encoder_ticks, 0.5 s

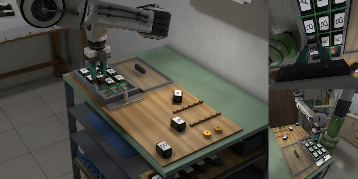R joints 6 73 -108 98 -110 76 2, 614 305 96, 0 0 -100, 100 9 0, 36. Torso joints 495. Base. Camera 73 -993 871, 41 75 -52, 88 -47 1
2121,2875,820,3166,792,2909,2069,36,495,0,0,2048

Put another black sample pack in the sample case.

2118,2837,802,3129,759,2888,2053,34,494,0,0,2048
